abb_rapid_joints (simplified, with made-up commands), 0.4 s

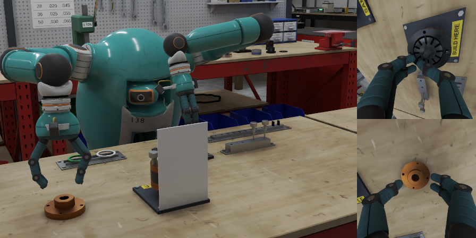R joints 105 71 -73 58 -89 87 -63, 650 -428 937, 14 -5 -99, -26 -96 1, 58, tips 0 -38 145, 12 37 146, -12 37 146. L joints 127 42 -83 111 -93 85 -97, 463 -10 954, 32 2 -95, -92 25 -31, 1, tips 0 9 145, 12 -10 147, -12 -7 146. Torso joints 405. Base. Camera 1627 -632 1320, -86 43 -26, 45 89 -2
T_ROB_R: MoveAbsJ [105.0,70.6,-72.7,57.9,-88.6,86.5,-63.3], v10, fine, tool0;
T_ROB_R: g_MoveTo 57.6;
T_ROB_R: Set_thumb [0.0,-37.9,145.5];
T_ROB_R: Set_index [11.5,36.7,146.3];
T_ROB_R: Set_middle [-11.5,37.0,146.3];
T_ROB_L: MoveAbsJ [126.9,42.0,-82.5,111.0,-93.2,85.3,-97.1], v10, fine, tool0;
T_ROB_L: g_MoveTo 0.6;
T_ROB_L: Set_thumb [0.0,9.1,144.9];
T_ROB_L: Set_index [11.5,-10.3,146.8];
T_ROB_L: Set_middle [-11.5,-6.8,145.6];
Set_torso [405.2];
Set_base [0.0,0.0,0.0];

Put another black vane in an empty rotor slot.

T_ROB_R: g_MoveTo 57.8;
T_ROB_R: Set_thumb [0.0,-38.1,145.5];
T_ROB_R: Set_index [11.5,36.1,146.6];
T_ROB_R: Set_middle [-11.5,37.4,146.3];
T_ROB_L: MoveAbsJ [127.2,42.2,-82.3,111.0,-92.7,85.7,-96.8], v10, fine, tool0;
T_ROB_L: g_MoveTo 5.3;
T_ROB_L: Set_thumb [0.0,12.2,145.1];
T_ROB_L: Set_index [11.5,-10.7,146.9];
T_ROB_L: Set_middle [-11.5,-9.8,146.6];
